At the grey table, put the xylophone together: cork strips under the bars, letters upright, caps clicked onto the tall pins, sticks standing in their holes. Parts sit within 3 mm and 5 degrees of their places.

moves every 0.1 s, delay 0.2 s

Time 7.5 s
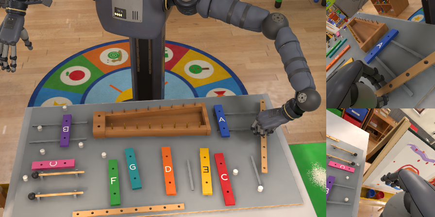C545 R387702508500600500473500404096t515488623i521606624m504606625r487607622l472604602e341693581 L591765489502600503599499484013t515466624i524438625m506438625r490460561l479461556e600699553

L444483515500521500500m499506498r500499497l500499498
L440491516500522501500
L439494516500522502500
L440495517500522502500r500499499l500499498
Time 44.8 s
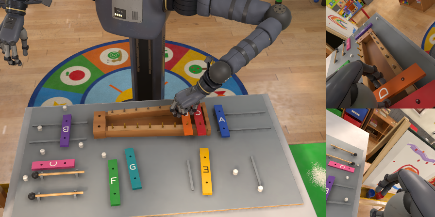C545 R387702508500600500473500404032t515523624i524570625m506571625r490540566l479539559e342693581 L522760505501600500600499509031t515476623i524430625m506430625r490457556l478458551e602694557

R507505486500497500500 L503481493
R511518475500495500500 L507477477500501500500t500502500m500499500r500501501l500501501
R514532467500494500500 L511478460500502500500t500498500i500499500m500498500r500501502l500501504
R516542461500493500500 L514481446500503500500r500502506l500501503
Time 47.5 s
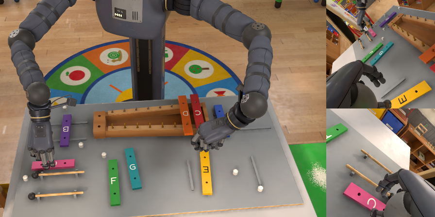C545 R411763454500600501510501400034t515522624i523571625m506572625r490540566l478539559e373718550 L538741450500600500600500500035t516478624i523428626m506428625r490460566l479461560e577691523

R500520501
R500514500
hold
R500508501m500502501
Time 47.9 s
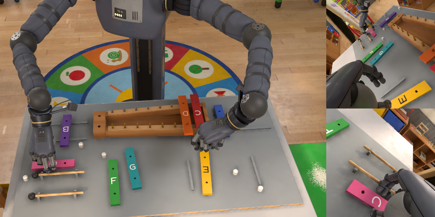C545 R411769454501600501510501400034t515522624i523571625m506571625r490540566l478539559e374721551 L538741450500600500600500500035t516478624i523428626m506428625r490460566l479461560e577691523

hold
hold
Rm500503501
R499506501
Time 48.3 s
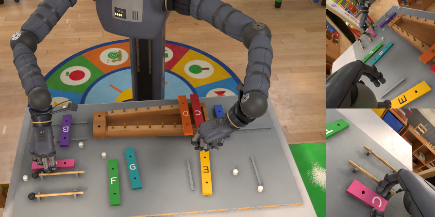C545 R411769454501600499510499400034t515522624i523571625m506570624r490540566l478539559e374721551 L538741450500600500600500500035t516478624i523428626m506428625r490460566l479461560e577691523

R499499500m500504501
R500491500m501504502
R503485500
R507484501m500499500
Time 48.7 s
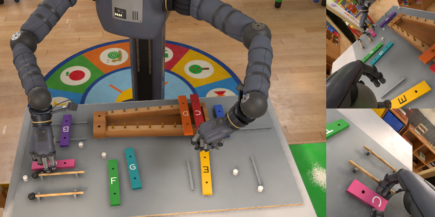C545 R411769454500600500510500400035t515522624i523571625m506573625r490540566l478539559e374721551 L538741450500600500600500500035t516478624i523428626m506428625r490460566l479461560e577691523

R511491502
R513497501
R509501500
hold
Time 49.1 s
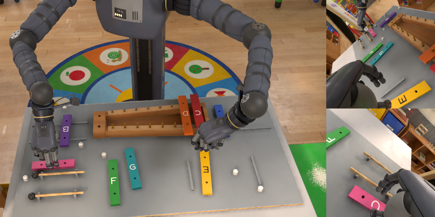C545 R414763455501600501510500400035t515522624i523571625m506573626r490540566l478539559e374719550 L538741450500600500600500500035t516478624i523428626m506428625r490460566l479461560e577691523

hold
hold
hold
R499511501
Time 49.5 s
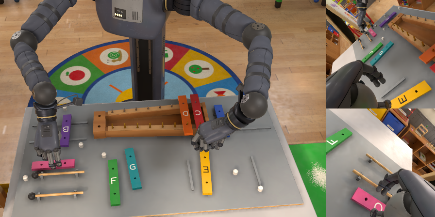C545 R416763455500600501510501400035t515522624i523571625m506573626r490540566l478539559e375719549 L538741450500600500600500500035t516478624i523428626m506428625r490460566l479461560e577691523

R499520501
R500521501
R501514500
R500508500
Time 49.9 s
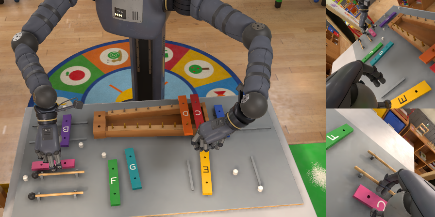C545 R416768455501600501510501400035t515522624i523571625m506572626r490540566l478539559e376721550 L538741450500600500600500500035t516478624i523428626m506428625r490460566l479461560e577691523

hold
hold
hold
R497504501e498495499
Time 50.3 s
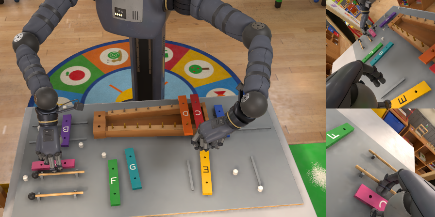C545 R416769455500600499510499400034t515522624i523571625m506571625r490540566l478539559e376722550 L538741450500600500600500500035t516478624i523428626m506428625r490460566l479461560e577691523

R494501501
R489501500
R486501499m500502500
R489501501
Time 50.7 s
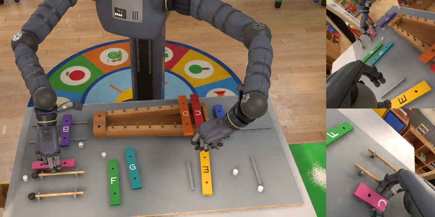C545 R415769455500600500510500401034t515522624i523571625m506571625r490540566l478539559e375721551 L538741450500600500600500500035t516478624i523428626m506428625r490460566l479461560e577691523

R494502504
R498502506
R499502506m500499500
R500503503
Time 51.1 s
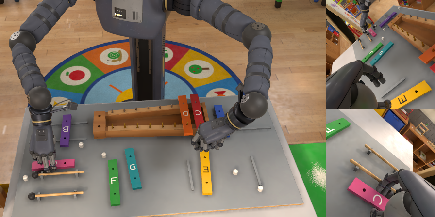C545 R411769456501600501510501400036t515522624i523572625m506573625r490540566l478539559e373721552 L538741450500600500600500500035t516478624i523428626m506428625r490460566l479461560e577691523

hold
R501504499
R500504499
hold
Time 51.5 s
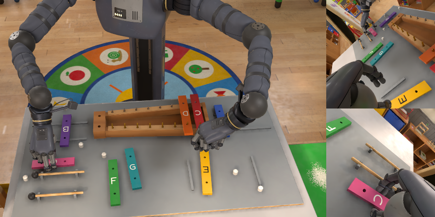C545 R411770457501600501510501400035t515522624i523572625m506572625r490540566l478539559e372722553 L538741450500600500600500500035t516478624i523428626m506428625r490460566l479461560e577691523

R500502500
hold
hold
Rt500505500i500496500m500495500
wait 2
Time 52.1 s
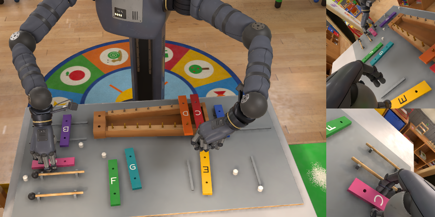C545 R411770456500600501510501400035t515522624i523572625m506572625r490540566l478539559e373722553 L538741450500600500600500500035t516478624i523428626m506428625r490460566l479461560e577691523

Rt500504500i500496500m500495500
Rt501500500m500499500
Rt500501500i500501500
Rt501509498i500498499m500496498r500500499l500500499
Rt502517495i499494498m500492497r500500497l501500497
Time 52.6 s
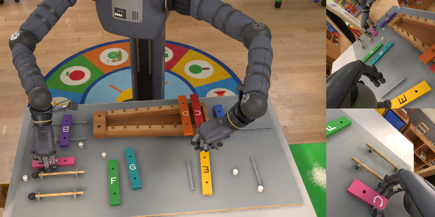C545 R411770456500600501510500400028t515525625i523567625m506568626r490540566l478539559e373722553 L538741450500600500600500500035t516478624i523428626m506428625r490460566l479461560e577691523

Rt502523493i499490497m499490496
Ri499491498r500500497
R500496500t502520494m499490497r500500497l501500498
R500485501l500500498
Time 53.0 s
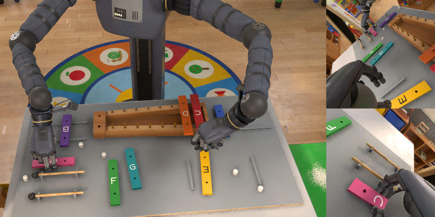C545 R411771457500600501510501400025t515527624i523567625m507567625r490540564l479539557e373722553 L538741450500600500600500500035t516478624i523428626m506428625r490460566l479461560e577691523

R508477507500492500500i499490497r500500497l500500498
R521476518500480500500t501520494r500500497l500500498
R533480529500469500500
R539485535500462500500i499491498r500501497l500501498
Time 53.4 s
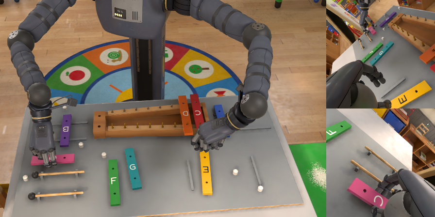C545 R411767457500600501511501401025t515527624i523567625m506567625r490540561l479539555e371720553 L538741450500600500600500500035t516478624i523428626m506428625r490460566l479461560e577691523

R542488538500459500500e494496503
R543489538500458499500e499496499
R543489538500458499500m500490496r499501499l500501499
R544489539500457499500
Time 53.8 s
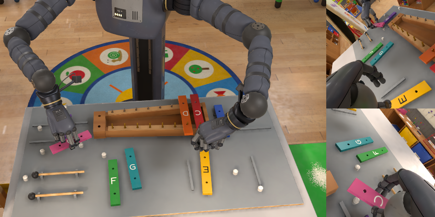C545 R425758469500600501554501416025t515527624i523567625m506567625r490541558l479540553e367719555 L538741450500600500600500500035t516478624i523428626m506428625r490460566l479461560e577691523

R543490538500458499500
R542491537501460499500r500501499l500501499
R536495531501466500500
R526502523500475500500
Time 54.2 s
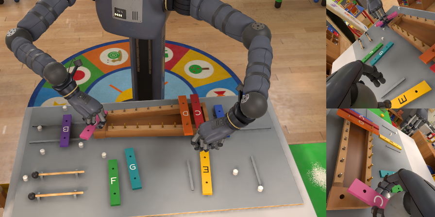C545 R443753486500600500593500463025t515527624i523567625m506567625r490542557l478541552e371719552 L538741450500600500600500500035t516478624i523428626m506428625r490460566l479461560e577691523

R515505513500485499500
R506504506
R501502501501499500500
hold
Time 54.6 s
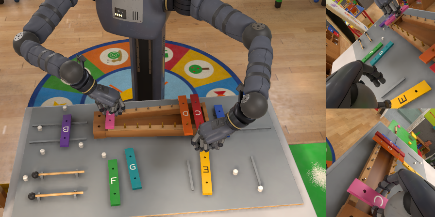C545 R456752498500600500600500506025t515527624i523567625m506567625r490542556l478542551e378720548 L538741450500600500600500500035t516478624i523428626m506428625r490460566l479461560e577691523

R500501500
R500504500501499499500
R500509500502498499500
R500513500502498499500
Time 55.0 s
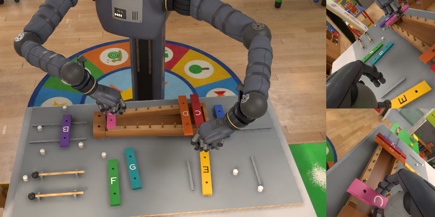C545 R457753498500600500600500509025t515527624i523567625m506567625r490542556l478542551e379720548 L538741450500600500600500500035t516478624i523428626m506428625r490460566l479461560e577691523

R500515500
R499513500
R500511500e499500501
R500508500
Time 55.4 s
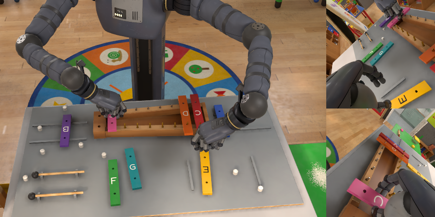C545 R457757498502600503599498511025t515527624i523567625m506567625r490542556l478542551e380722548 L538741450500600500600500500035t516478624i523428626m506428625r490460566l479461560e577691523

hold
hold
hold
Rt501515496i499493498m500493497r500501500
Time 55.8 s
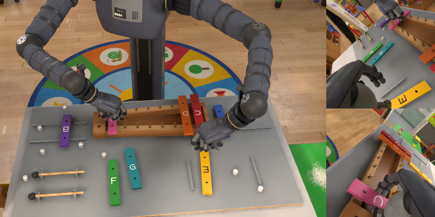C545 R457760498502600503599498511025t515527624i523567625m506567625r490542556l478542551e380723549 L538741450500600500600500500035t516478624i523428626m506428625r490460566l479461560e577691523

Rt500505499i500498499m500497499r500501500
Rt500499500i500501500m500501500r500499500
Rt500498500i500502500m500502500r500499500
Rt500497500i500503500m500503500
Ri500503500
Ri500502500m500502500
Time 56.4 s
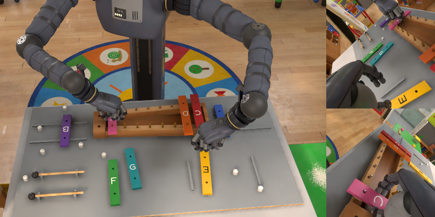C545 R457760498502600503599498511028t515525624i523569625m506569625r490542556l478542551e380723549 L538741450500600500600500500035t516478624i523428626m506428625r490460566l479461560e577691523

Rt500498500r500500503l500498504
R499500501r500499503l500499503
R498492500m500501500r500499507l501498506
R494484499l501500503
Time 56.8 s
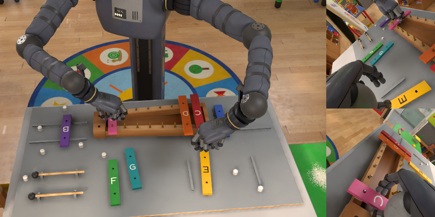C545 R457760498502600503599498511033t515523624i523571625m507571625r490542557l478541551e380723549 L538741450500600500600500500035t516478624i523428626m506428625r490460566l479461560e577691523

R479486497l500500503
R461493495r500499503l500500502
R446501492499501501500r500500502
R438507491r500500502
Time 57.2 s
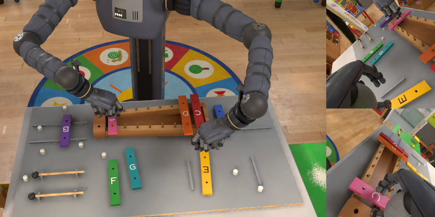C545 R451755497501600502599498511034t514522624i523571625m507572625r490541563l478540557e378721549 L538741450500600500600500500035t516478624i523428626m506428625r490460566l479461560e577691523

R437511491l500500501e476495516
R442511492499500500500r500500501
R457512494
R473513496l501499501
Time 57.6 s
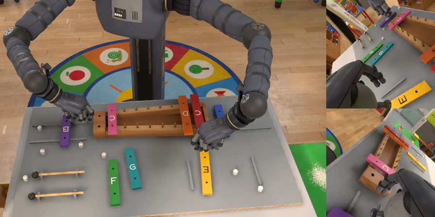C545 R425758493501600501600499510034t514522624i523571625m507572625r490540565l478540558e367720555 L538741450500600500600500500035t516478624i523428626m506428625r490460566l479461560e577691523

R488509498500500501500
hold
R500502500
hold
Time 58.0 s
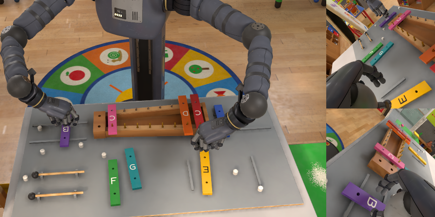C545 R415761492501600500600499510034t514522624i523571625m507572625r490540566l479539560e364720558 L538741450500600500600500500035t516478624i523428626m506428625r490460566l479461560e577691523

R500503500
R501511500
R501520500
R500520500
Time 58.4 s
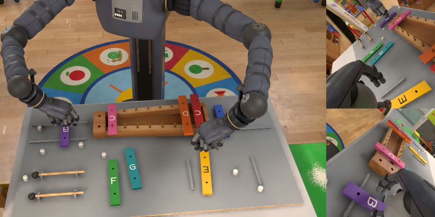C545 R415762492500600500600500510034t514522624i523571625m507572625r490540566l479539560e364720558 L538741450500600500600500500035t516478624i523428626m506428625r490460566l479461560e577691523

R500514500
R500507501
hold
hold
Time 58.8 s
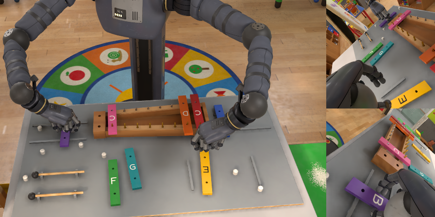C545 R415769492500600501600500510034t514522624i523571625m507572625r490540566l479539560e365723559 L538741450500600500600500500035t516478624i523428626m506428625r490460566l479461560e577691523

hold
Rt501504500i500496500m500495500
hold
Rt500504500m500495500
Rt500504500i500496500m500495500
Rt500501500i500501500m500499500
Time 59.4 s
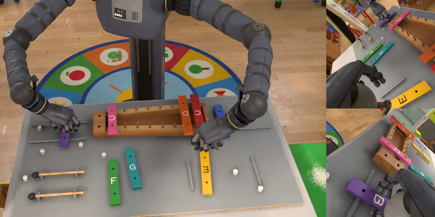C545 R415769492500600500600500510029t515525624i523569625m507569625r490540566l479539560e365723559 L538741450500600500600500500035t516478624i523428626m506428625r490460566l479461560e577691523

Rt501508498i500497499m500496498r500500499l500500499
Rt502517495i499494498m499493497r500500497l500500497
Rt502521494i499490498m499490496l501500497
R501496500r500500497
R504486500i499489497m500489496r500500497l501501497
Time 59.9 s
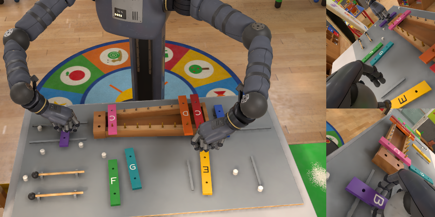C545 R415769492500600500600500510026t515526624i524568625m507567625r490540566l479539559e365723559 L538741450500600500600500500035t516478624i523428626m506428625r490460566l479461560e577691523

R515478502
R533477505r500500497e504490492
R548478507t501520494r500500497l500500498
R557481508
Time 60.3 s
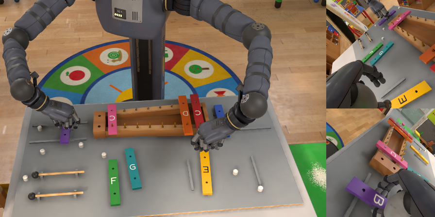C545 R418764492500600500600500510025t515527624i524567625m507566625r490540561l479540555e365722558 L538741450500600500600500500035t516478624i523428626m506428625r490460566l479461560e577691523

R560483508r500501497l500500498
R561483508
R560485508500500500500e527492480
R558489508r499501499l500501499e528492481
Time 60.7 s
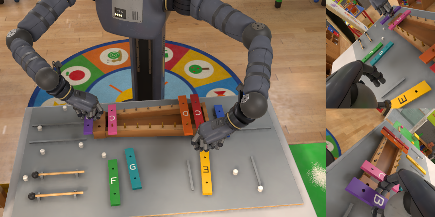C545 R440755495500600500600500510025t515527624i524566625m507566625r491540558l479540553e372720552 L538741450500600500600500500035t516478624i523428626m506428625r490460566l479461560e577691523

R547497507
R531508505
R515511502r500501499l500501499
R505508501
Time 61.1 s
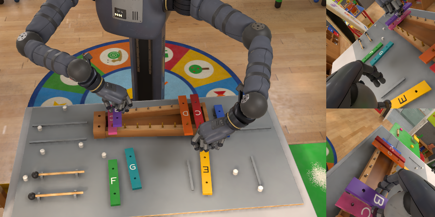C545 R464750499500600500600500510025t515527624i524566625m507566625r490541557l479541551e383718545 L538741450500600500600500500035t516478624i523428626m506428625r490460566l479461560e577691523

hold
hold
hold
R499506500501499500500
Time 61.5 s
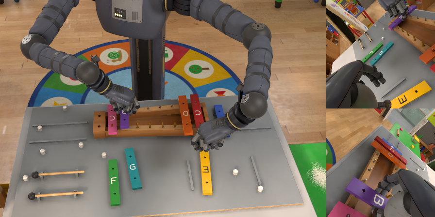C545 R468753499500600500600500510025t515527624i524566625m507566625r490542556l478542551e386719544 L538741450500600500600500500035t516478624i523428626m506428625r490460566l479461560e577691523

R498512499502499499500
R499514499
R500513500
R500512501
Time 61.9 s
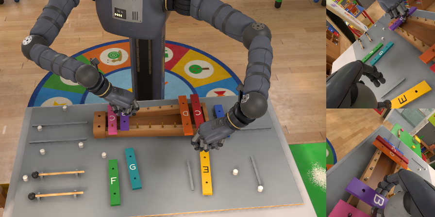C545 R468756499501600502599499511025t515527624i524566625m507566625r490542556l478542551e386720544 L538741450500600500600500500035t516478624i523428626m506428625r490460566l479461560e577691523

R500509500
R499505500
R500502500
hold
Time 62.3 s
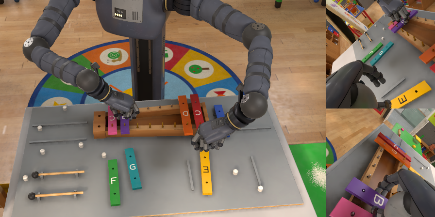C545 R468760499501600502599499511024t515527624i524566625m507566625r490542556l478542551e387723545 L538741450500600500600500500035t516478624i523428626m506428625r490460566l479461560e577691523

R500501500
Rt502515496i499493498m499492497r500501500
Rt501505499i500498499m500497499r500501500
Rt500499500i500501500m500501500r500499500
Rt500498500i500502500m500502500r500499500
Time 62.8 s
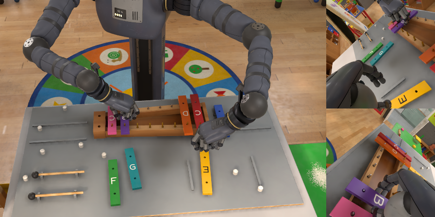C545 R468760499501600502599499511025t515527624i524567625m507567625r490543556l478542551e387723545 L538741450500600500600500500035t516478624i523428626m506428625r490460566l479461560e577691523

Rt500496500i500503500m500503500
hold
hold
Rt500496500
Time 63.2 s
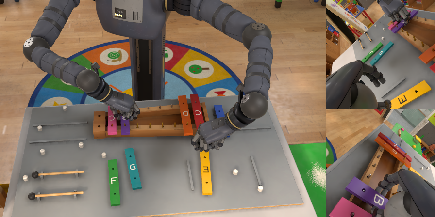C545 R468760499501600502599499511029t515526624i524570625m507570625r490542556l478542551e387723545 L538741450500600500600500500035t516478624i523428626m506428625r490460566l479461560e577691523

R499499500t500495500 L500502500
R499490501500502500500 L500505500
R498481502500506500500t499494501 L500510500
R497478505500516500500t500497501m500501500r500500502l500499501 L500512500
R496480508500527501500t500500501r500499504l501497503 L500513501
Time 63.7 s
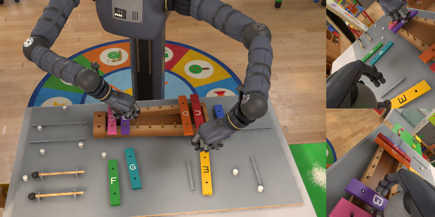C545 R468758499501600502600499510032t515523623i524571625m507570625r490542556l478542551e386722545 L538742450500600500600500500035t516478624i523428626m506428625r490460566l479461560e577691523

R495484511500536501500t500502500i500501500r500499503l500498505e472489511 L499515501
R494486513499540500500r500499506 L499518500
R494487513499541500500l500500503 L500521500
R495488513500542500500r500500504l500501503 L500522500499500499500
